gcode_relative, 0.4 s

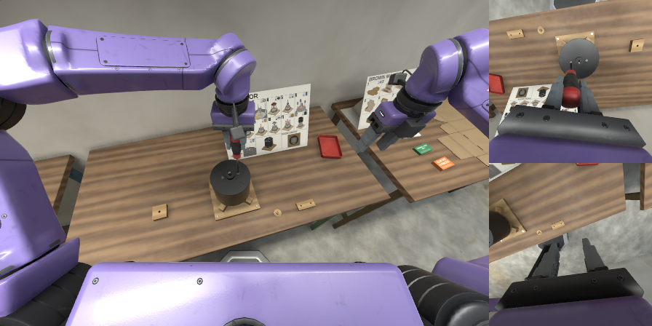R 406 -339 362, -1 0 -100, 7 -100 0, 46. L 421 24 350, -1 -1 -100, 5 100 -1, 29. Base. Head 0 57. Camera 120 0 719, 54 0 -84, 0 -100 0

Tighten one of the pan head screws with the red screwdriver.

T2 G91 G1 X0.3 Y0.1 Z0.9 A0.8 B0.1 C47.6 S0.0
